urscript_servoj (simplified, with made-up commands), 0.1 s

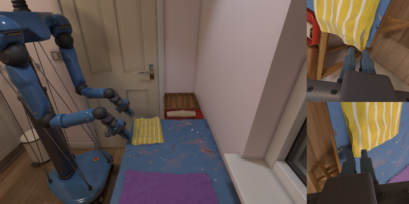R joints 0 -3 106 3 -67 -97, 551 -204 864, 60 5 -80, 79 10 60, 14. L joints -30 1 102 -20 -71 -50, 528 41 862, 61 3 -79, -78 -14 -61, 14. Torso joints 703. Base. Camera 767 -930 1504, -7 87 -48, 100 5 -5
right: servoj([-0.0020, -0.0456, 1.8548, 0.0513, -1.1645, -1.6885])
right: rq_move(218)
left: servoj([-0.5220, 0.0177, 1.7760, -0.3516, -1.2395, -0.8792])
left: rq_move(218)
set_torso([0.703])
set_base([0.000, 0.000, 0.0000])

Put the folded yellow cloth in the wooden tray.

right: servoj([-0.0114, -0.0117, 1.8965, 0.0327, -1.3115, -1.7292])
right: rq_move(196)
left: servoj([-0.4674, 0.0036, 1.8424, -0.2410, -1.2830, -0.8310])
left: rq_move(199)
